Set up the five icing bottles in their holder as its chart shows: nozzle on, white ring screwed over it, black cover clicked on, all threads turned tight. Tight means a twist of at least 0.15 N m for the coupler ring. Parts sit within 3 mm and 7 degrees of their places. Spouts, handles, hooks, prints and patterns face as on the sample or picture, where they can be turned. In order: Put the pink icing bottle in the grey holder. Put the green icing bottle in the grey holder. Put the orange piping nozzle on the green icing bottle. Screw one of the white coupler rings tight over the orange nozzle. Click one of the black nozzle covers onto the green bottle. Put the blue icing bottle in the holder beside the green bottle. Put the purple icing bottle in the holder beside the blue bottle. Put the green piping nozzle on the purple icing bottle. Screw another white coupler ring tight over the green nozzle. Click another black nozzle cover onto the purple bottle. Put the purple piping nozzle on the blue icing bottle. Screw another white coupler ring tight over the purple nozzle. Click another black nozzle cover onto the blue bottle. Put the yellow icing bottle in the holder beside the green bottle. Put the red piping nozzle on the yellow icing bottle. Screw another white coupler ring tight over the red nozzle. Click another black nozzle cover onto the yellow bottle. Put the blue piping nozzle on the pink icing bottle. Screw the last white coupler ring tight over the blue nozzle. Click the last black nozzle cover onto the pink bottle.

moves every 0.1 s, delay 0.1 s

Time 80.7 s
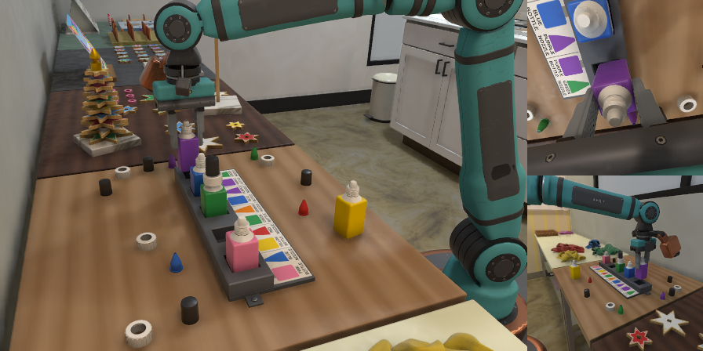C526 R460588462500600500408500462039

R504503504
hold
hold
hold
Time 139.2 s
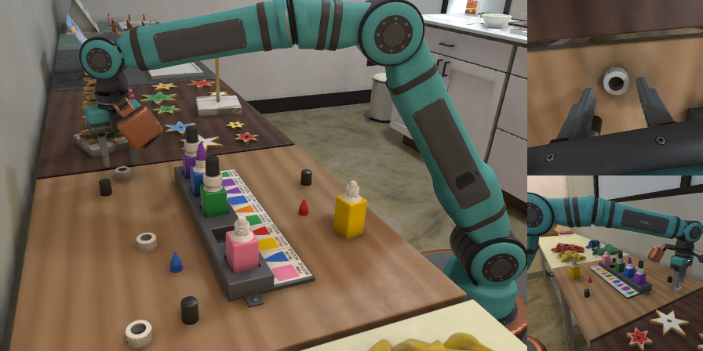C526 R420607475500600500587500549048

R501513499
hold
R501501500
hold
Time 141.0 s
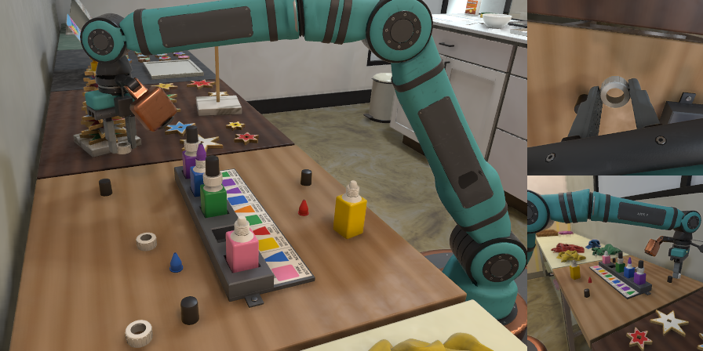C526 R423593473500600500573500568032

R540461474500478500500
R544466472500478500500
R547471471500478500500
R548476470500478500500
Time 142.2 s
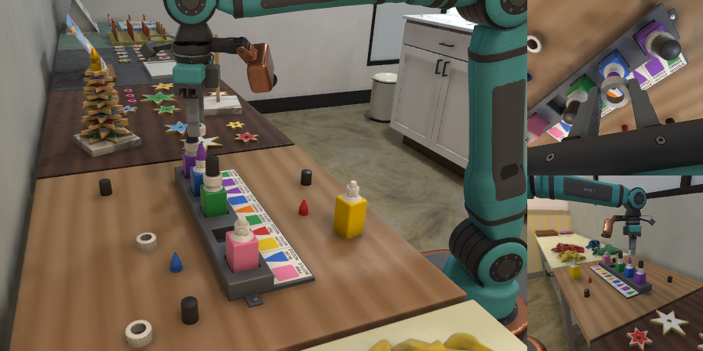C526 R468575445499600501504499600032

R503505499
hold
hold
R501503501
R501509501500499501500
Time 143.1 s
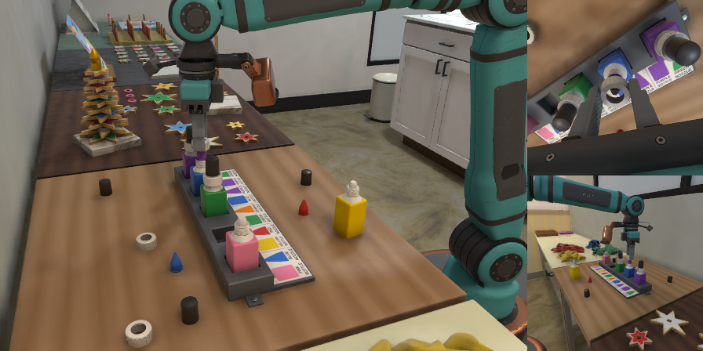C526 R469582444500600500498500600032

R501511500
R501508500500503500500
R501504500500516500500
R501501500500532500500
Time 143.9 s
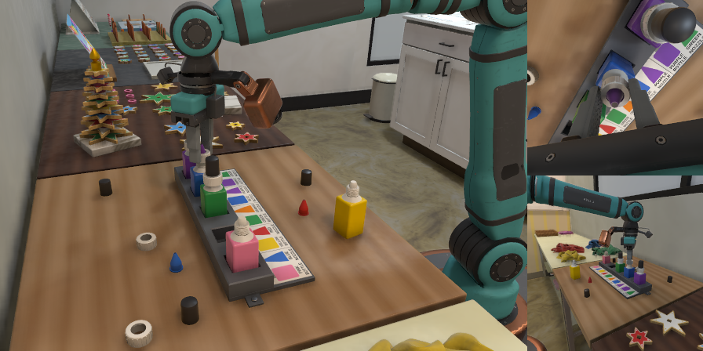C526 R469587444500600500549500587032

R501501500500566500500
R501501500499566500500
R501501500499566500500
R501501500500565500500
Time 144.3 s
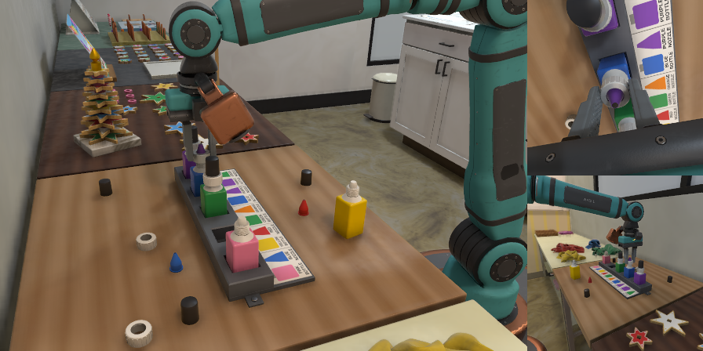C526 R469587444500600501598500522032

R501501500500565500500
R501501500500565500500
R501501500500566501500
R501501500500566501500
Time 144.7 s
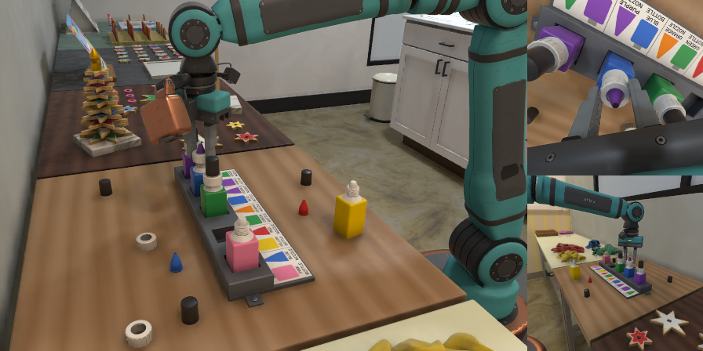C526 R469587444501600500582500443032

R501501500500566500500
R501501500500565500500
R501501500500565500500
R501501500500565501500
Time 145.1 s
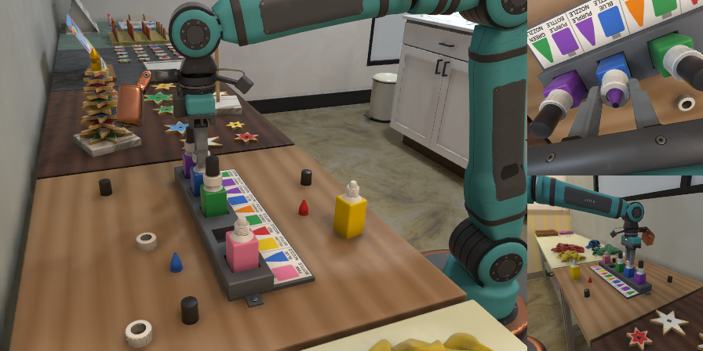C526 R469587444501600500513500401032

R501501500500566500500
R501501500500566500500
R500501500500566500500
R501501500500565500500
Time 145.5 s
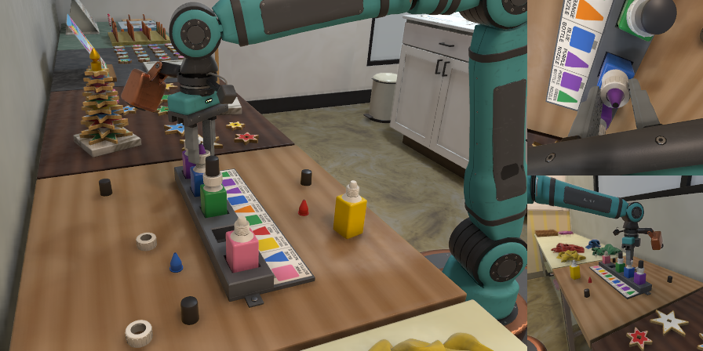C526 R469587444500600500435500424032

R501501500500565500500
R501501501500565500500
R501501501500566500500
R501501500500566500500
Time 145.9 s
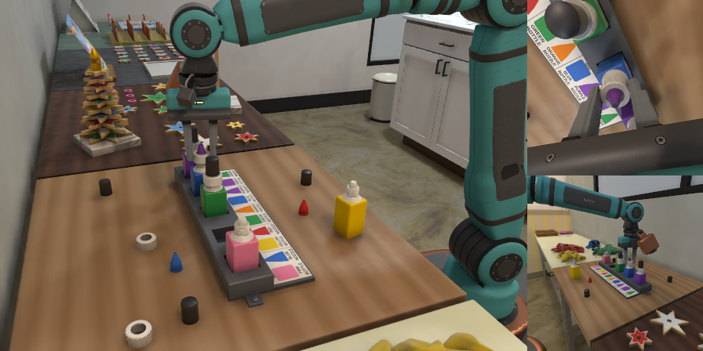C526 R469587444500600499400500496032

R501501500500565500500
R501501500500564499500
R501501500500558499500
R501501500500547499500
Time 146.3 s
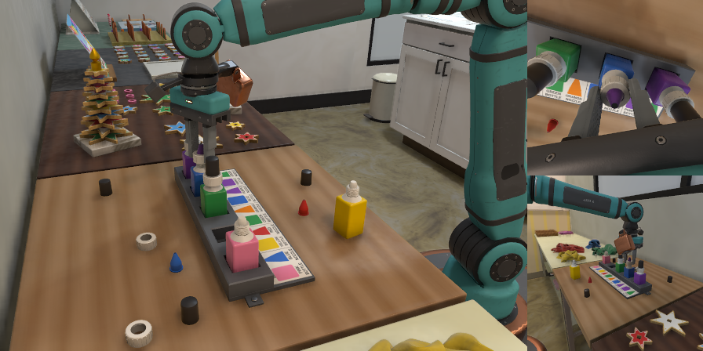C526 R469587444499600500430500571032

R501501500500515500500
R501500500500482500515
R501500500500455500500
R501500500500442500500
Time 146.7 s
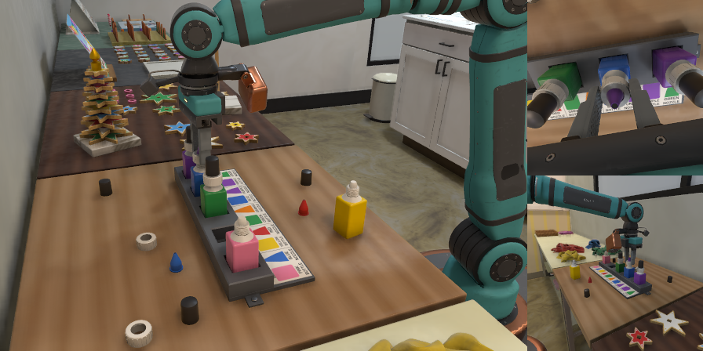C526 R469588444500600500452500588042

R501499500500436500500
R501498500500435500500
R501498500500435500500
R501498501500435500500
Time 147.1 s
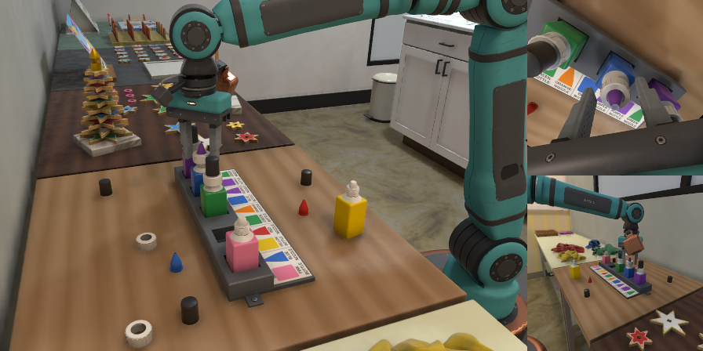C526 R469588444500600500404500529047

R501499501500435501500
R501499500500435501500
R501499500500435501500
R501498500500435500500
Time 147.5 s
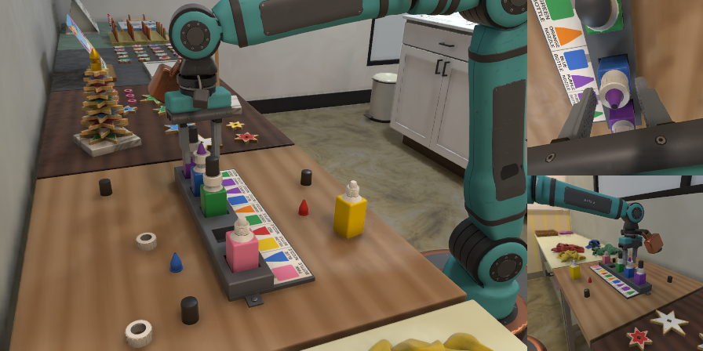C526 R469588444500600500414500449047

R501498501500435500500
R501499500499435500500
R501499500499435500500
R501499500499436500500
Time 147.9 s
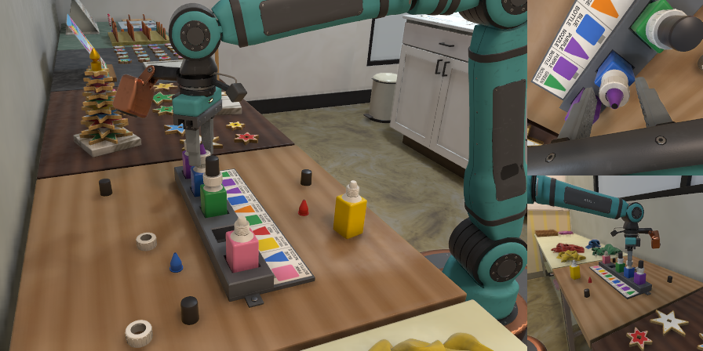C526 R469588444500600500480500402047

R501498501500436500500
R501498501500435500500
R501498500500435500500
R501499500499435500500
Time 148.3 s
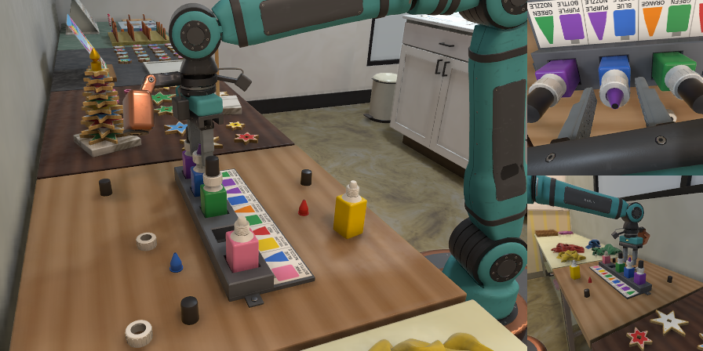C526 R469588444500600501567500426047

R501499500499435500500
R501499501500435500500
R501498500500435500500
R501498500500436500500
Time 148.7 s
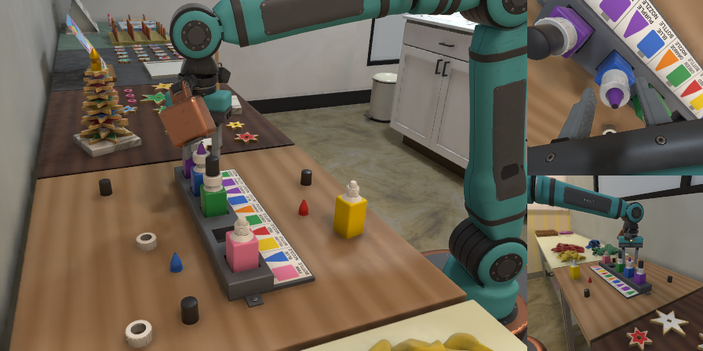C526 R469588444500600500600500500047

R501498500500436500500
R501499501500435500500
R501499500500435500500
R500499500500436500500
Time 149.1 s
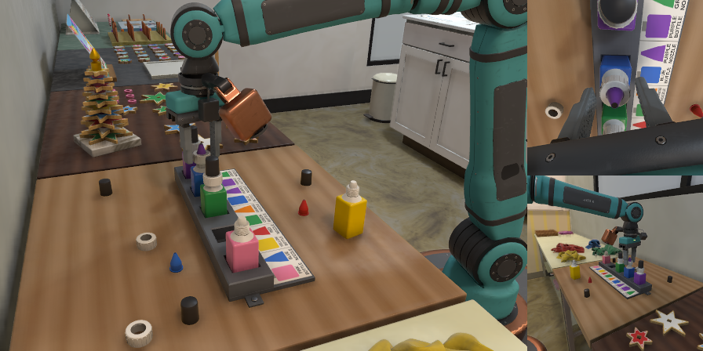C526 R469587444499600500575500566047

R500499500501443500500
R501499500501452500500
R501499500501470500500
R501498500500486500500
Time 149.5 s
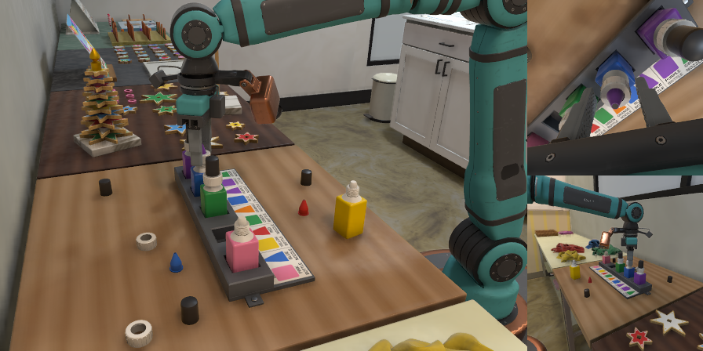C526 R469588444500600500510500600047

hold
hold
hold
R501499500500517500475
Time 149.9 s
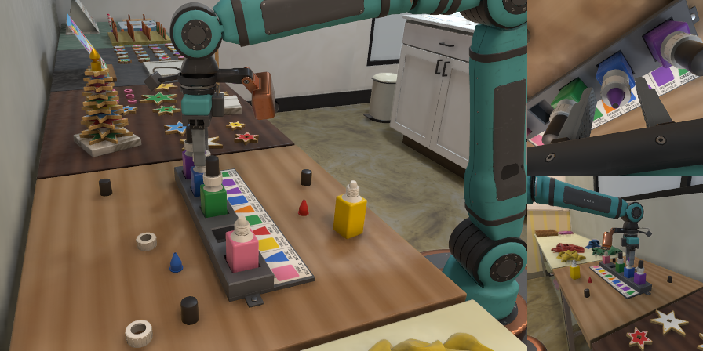C526 R469587444500600500497500600047

R501499500500534500500
R501499500500550500500
R501499501500558500500
R501499501500563500500
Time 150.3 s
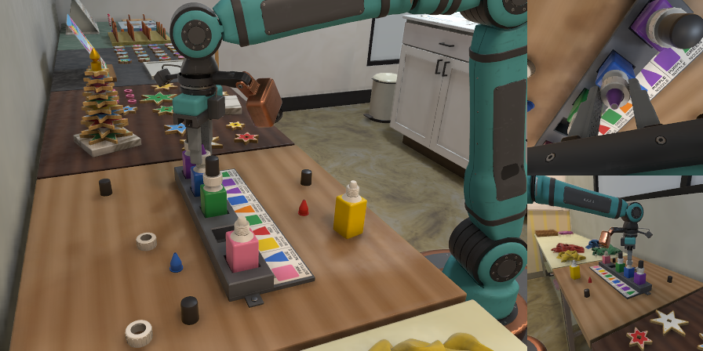C526 R469587444500600500549500587032

R501500501500565500500
R501500500500565500500
R502500500500565500500
R502500500499565500500
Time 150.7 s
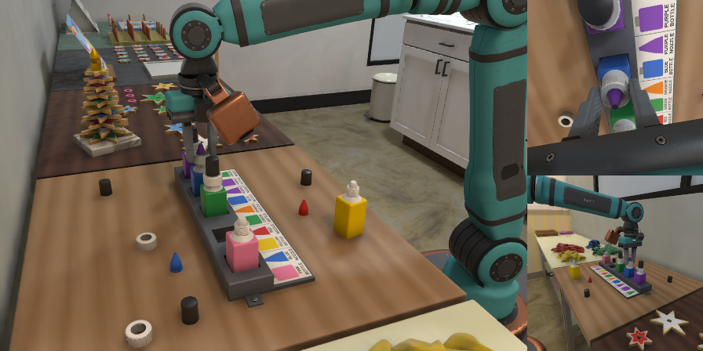C526 R469588444500600501595500532032

R502500500499565500500
R501500500499565500500
R501499500500565499500
R501499500500565500500
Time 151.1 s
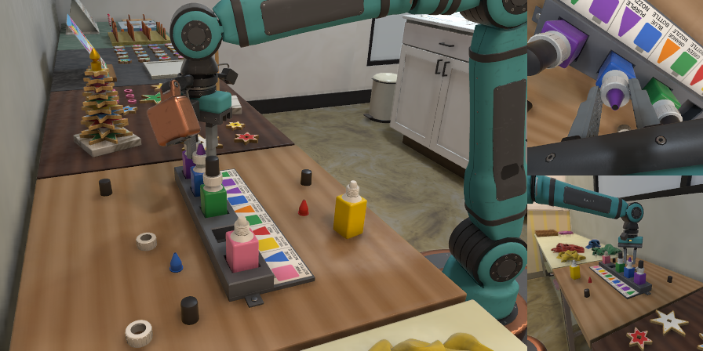C526 R469588445500600500587500451032

R501499500499565500500
R502500500499565501500
R501500499499565500500
R501500499500565500500
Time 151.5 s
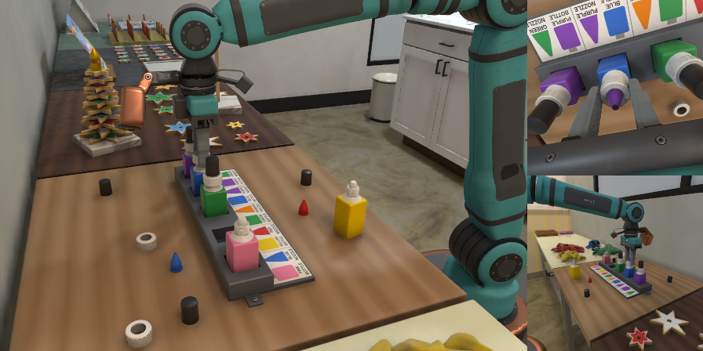C526 R469588445500600500522500403032

R501499499500565500500
R501499500500565500500
R501499500500564500500
R501499500500564500500
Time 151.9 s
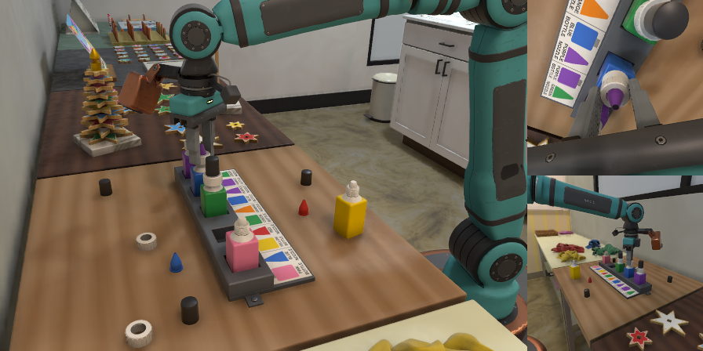C526 R469588444500600500443500418032

R501500500500565500500
R501500500500565500500
R500500500500565500500
R500500500500565500500
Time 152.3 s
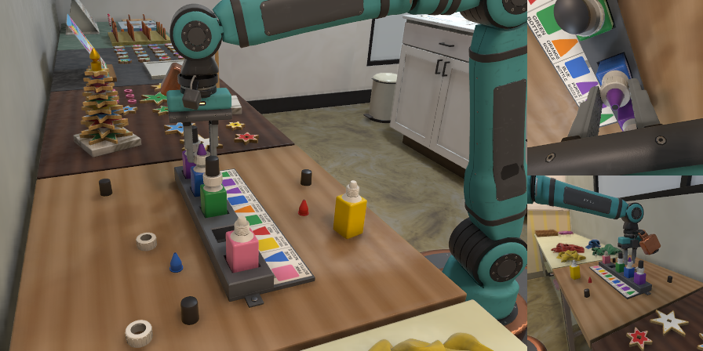C526 R469588444500600499401500486032

R500500500500565500500
R501500500500565500500
R501500500500563500500
R501500500501558500500
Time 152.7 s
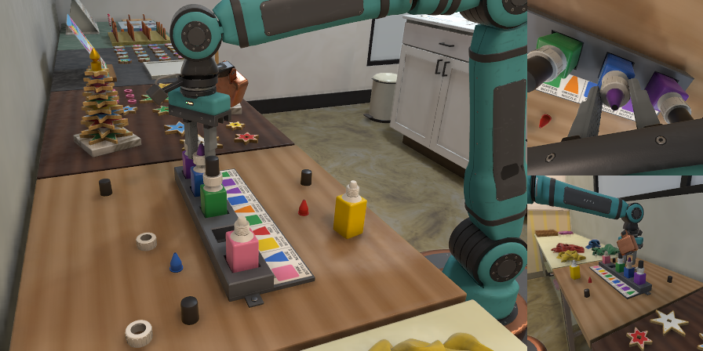C526 R469588444500600500423500564032

R501500500500546500500
R501500500500514500500
R501500501500481500515
R501499500500454500500
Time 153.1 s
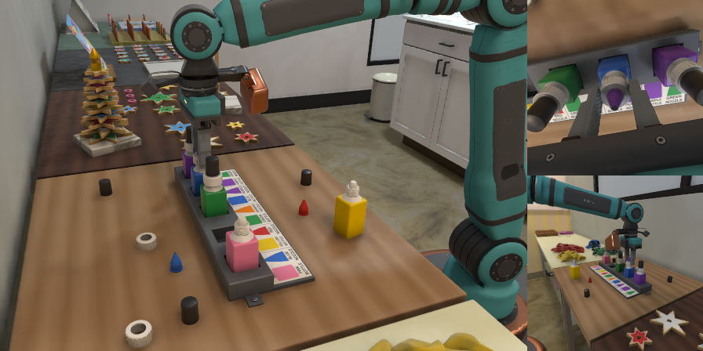C526 R469588444500600500457500590032

R501499500500441500500
R501499500500436500500
R501499501500435500500
R501499501500435500500
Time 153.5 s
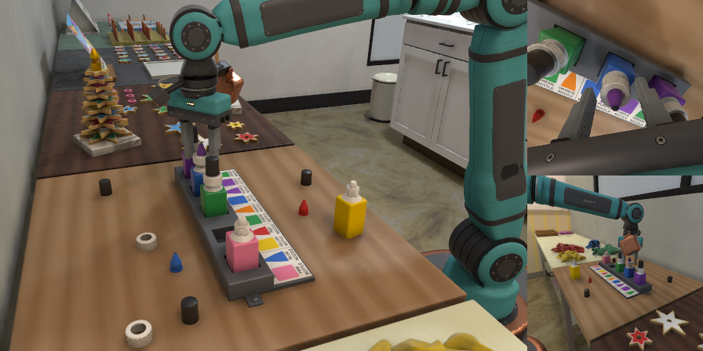C526 R469588444500600500408500539047

R501498500500435501500
R501498500500435501500
R501498500500435501500
R501499500500435500500
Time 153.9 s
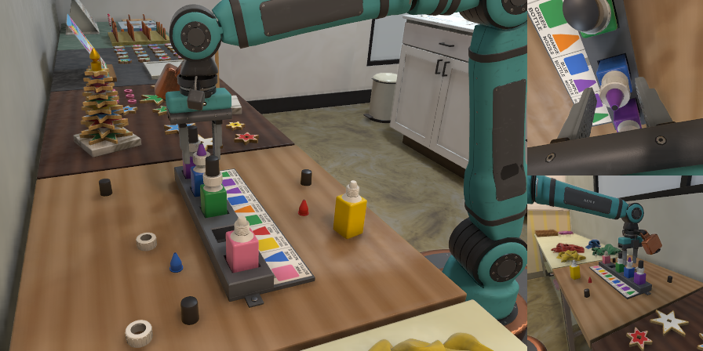C526 R469588444500600500409500458047

R501499500500435500500
R501499500500435500500
R501499501499436500500
R501499501499436500500
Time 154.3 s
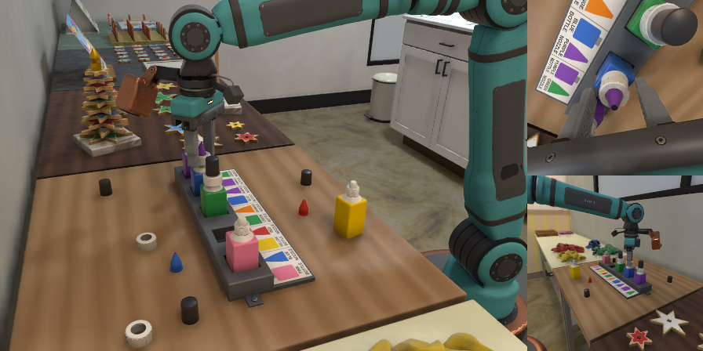C526 R469588444501600500470501405047

R501499501499436500500
R501498500500435501500
R501498500500435501500
R501498500500435500500
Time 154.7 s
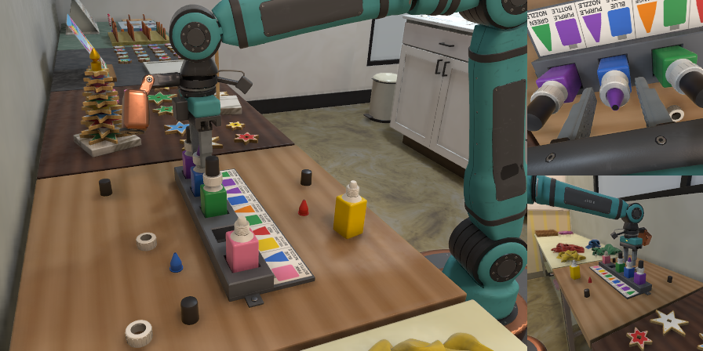C526 R469588444500600500550500414047

R501499500500435499500
R500499500500435499500
R501499500499435500500
R501499501499435500500
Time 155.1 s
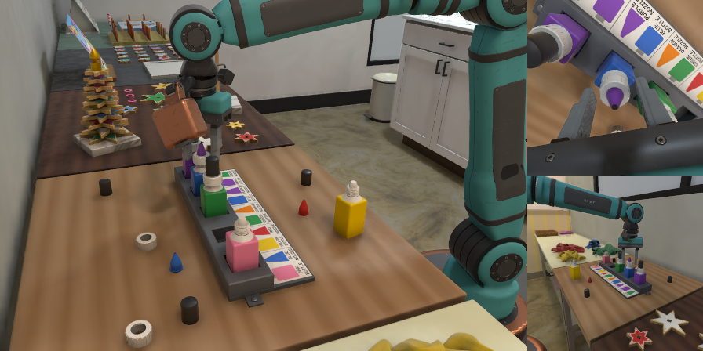C526 R469588444500600501598500479047

R501499501500435500500
R500499500500435500500
R501499500500435500500
R501498500500436500500
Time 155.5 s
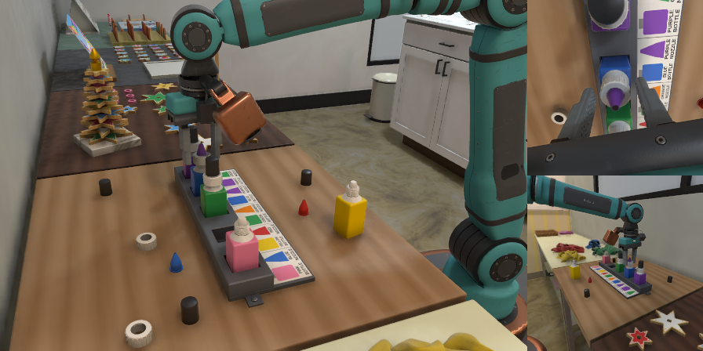C526 R469588444500600500581500559047

R501498500501437500500
R501498500501443500500
R501499500501452500500
R501499500500470500500
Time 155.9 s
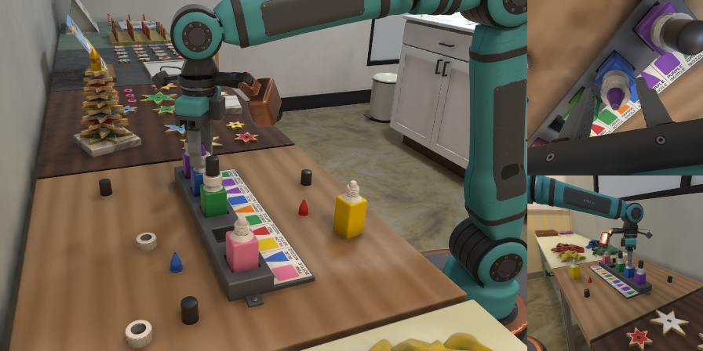C526 R469588444499600500517500599047

R501499500500486500500
hold
hold
hold
R501499501500516500475
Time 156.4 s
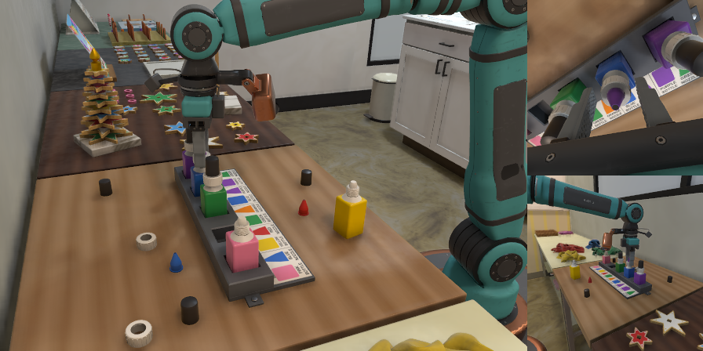C526 R469588444500600500497500600047

R501499501500533500500
R501499500500551500500
R501499500500559500500
R501499500500564500500
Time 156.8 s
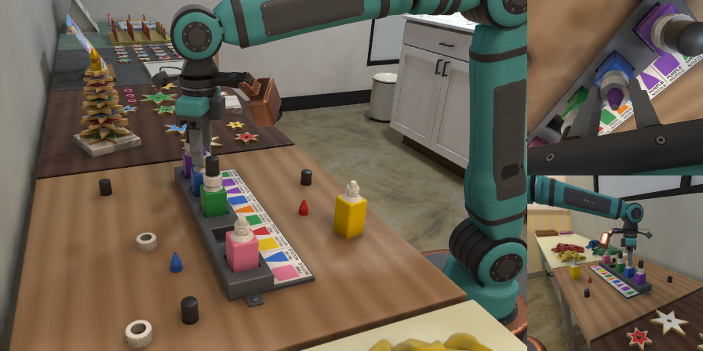C526 R469588444500600500532500595032

R501499500500565500500
R501499500499565500500
R501499500499565500500
R501499500499565500500
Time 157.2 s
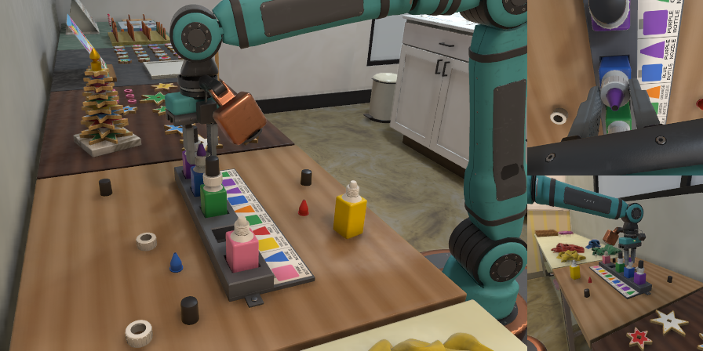C526 R469588444500600501591500541032

R501499500500565500500
R501499500500564500500
R501499500500564500500
R501499500500565500500
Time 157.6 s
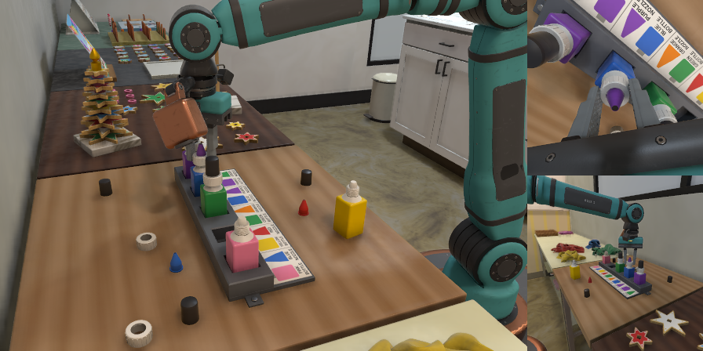C526 R469588444500600501592500461032

R501499500500565501500
R502499500500565501500
R502499500500565501500
R501499500499565500500
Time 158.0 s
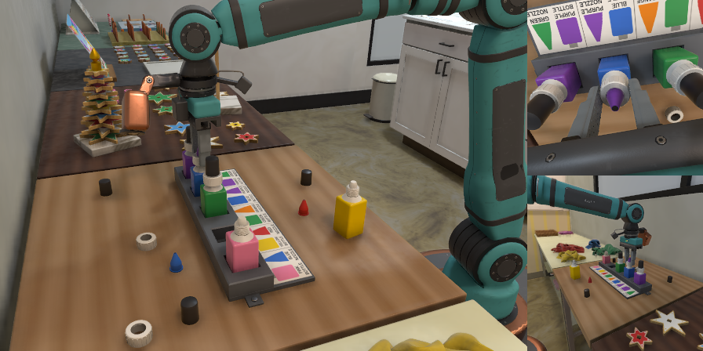C526 R469588444500600501533500406032

R501499500499565500500
R501499499500565500500
R501499499500565500500
R501499499500565500500
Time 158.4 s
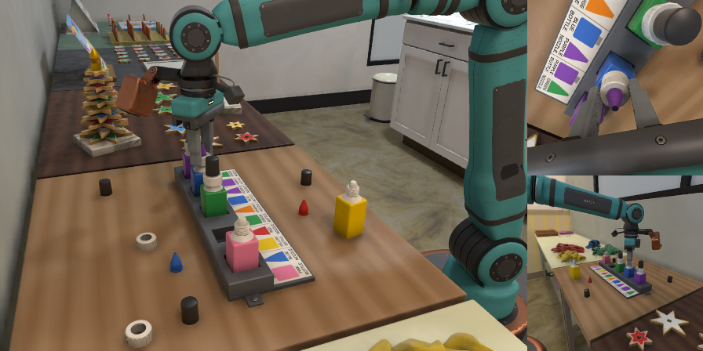C526 R469589445500600500452500412032

R501499500500565500500
R501499500500565500500
R501499500500564500500
R501499500500564500500
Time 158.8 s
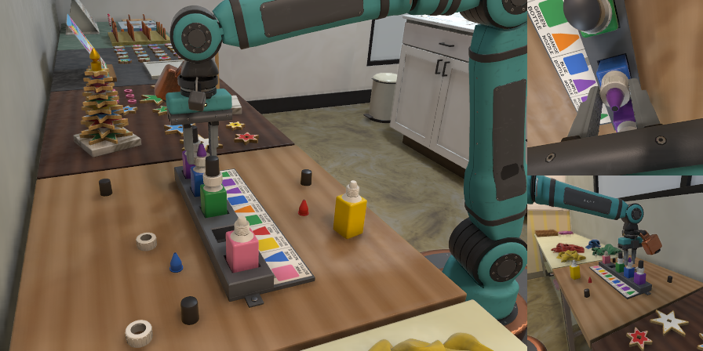C526 R469589444500600500403500477032

R501499500500565500500
R500499500500565500500
R500499500500564500500
R500499500500558500500
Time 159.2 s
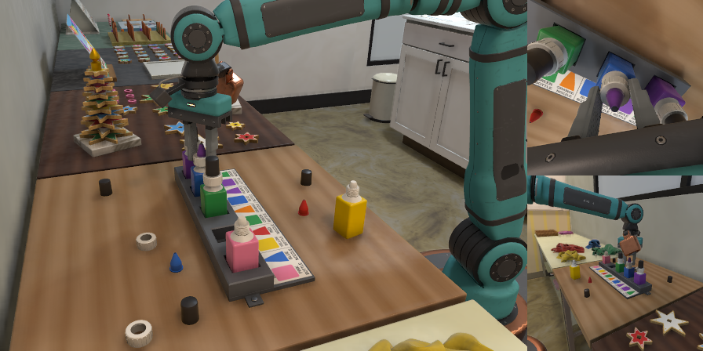C526 R469589444500600500417500556032

R501499500500546500500
R501499500499518500500
R501499500499489500515
R501499500500461500500
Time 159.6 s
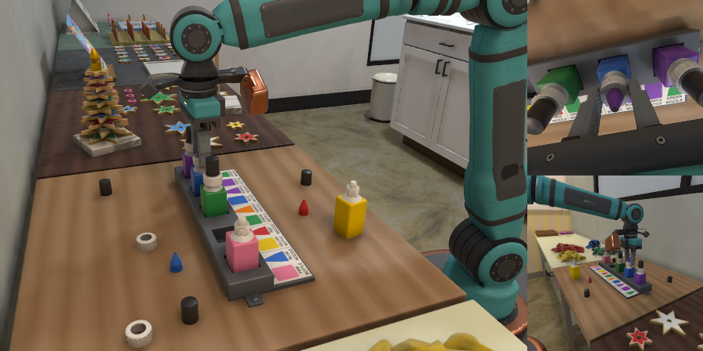C526 R469589444500600500460500592032

R501499500500445500500
R501499500500437500500
R501499501500435500500
R501499501500435500500
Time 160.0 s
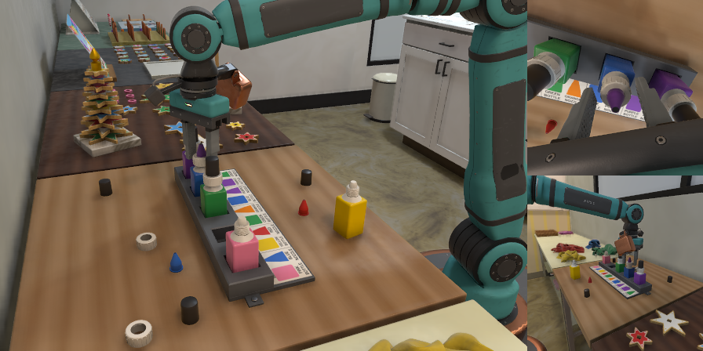C526 R469589444500600500416500555047

R501499500500435501500
R501499500500435501500
R501498500500435501500
R501498500500435500500
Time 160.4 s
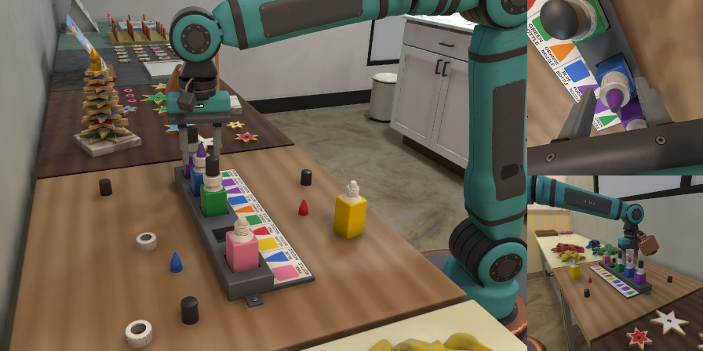C526 R469589444500600500403500475047

R501499500500435500500
R501499500500435500500
R501499501499435500500
R501498501499435500500
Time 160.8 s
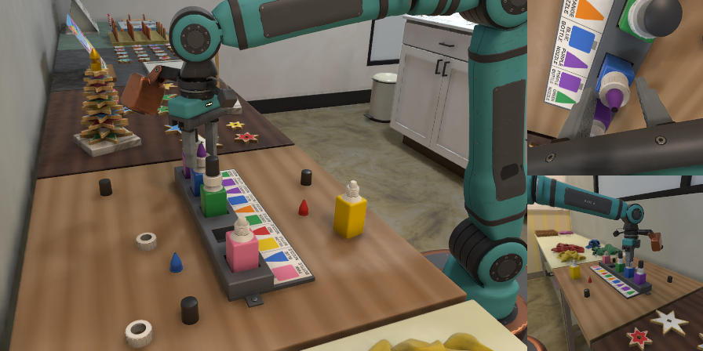C526 R469589444500600500454500411047

R501499501499436500500
R501499500500436501500
R501499500500435500500
R501498500500435500500
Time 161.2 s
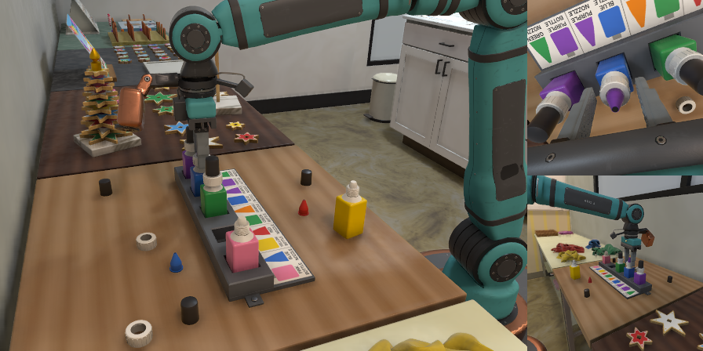C526 R469589444500600500534500406047

R501498500500435500500
R501499500499435500500
R501499500499435500500
R500499501500435500500
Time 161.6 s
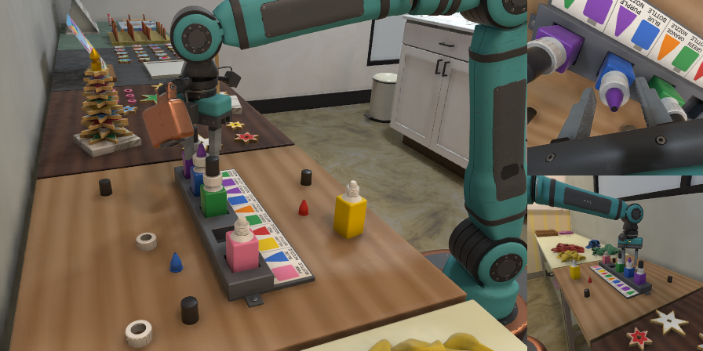C526 R469589444500600500593500463047

R500499501500435500500
R501498500500435500500
R501499500500435499500
R501498500501435500500
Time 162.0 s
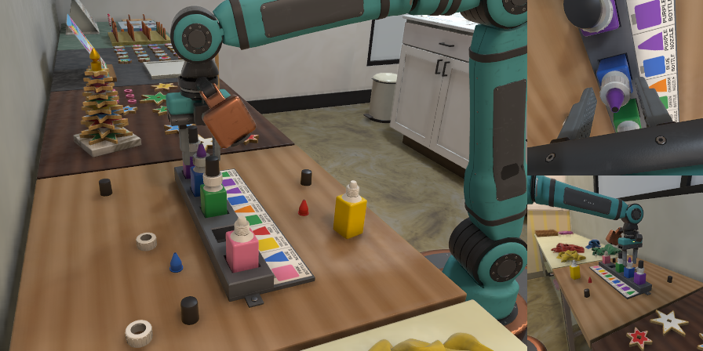C526 R469589444500600500590500544047

R501499500501437500500
R501499500500447500500
R501499500500459500500
R501499501500476500500
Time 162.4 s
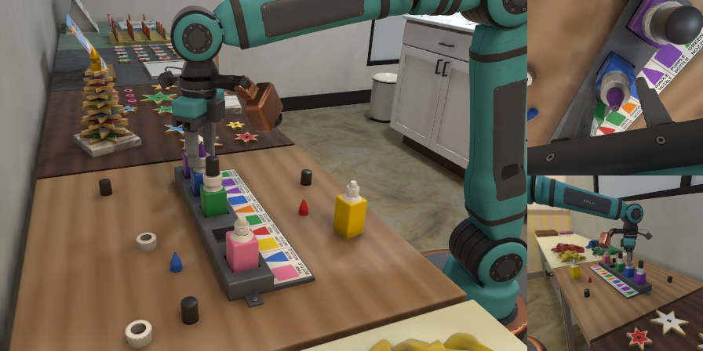C526 R469589444500600500532500595047

hold
hold
hold
R500499500500519500475
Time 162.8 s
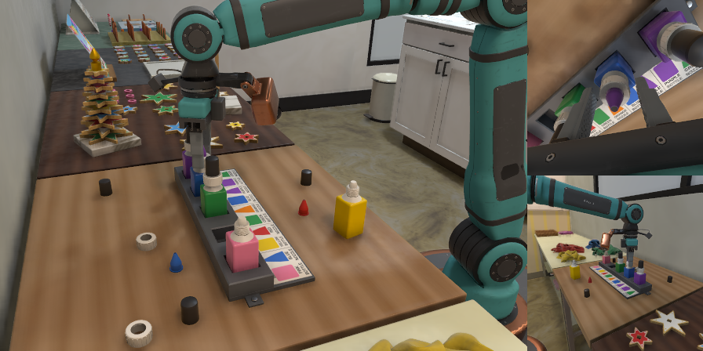C526 R469589444500600500511500599047

R500499500500538500500
R501499500500555500500
R501499500500561500500
R501499500500564500500
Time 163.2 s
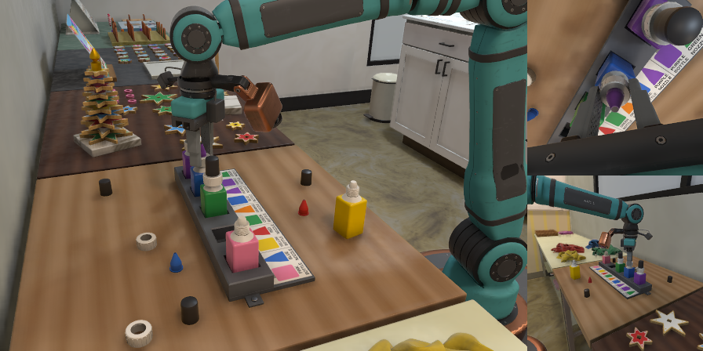C526 R469589444500600500557500582032

R501499500500565500500
R501499500500565500500
R501499500499565501500
R501499500499565501500
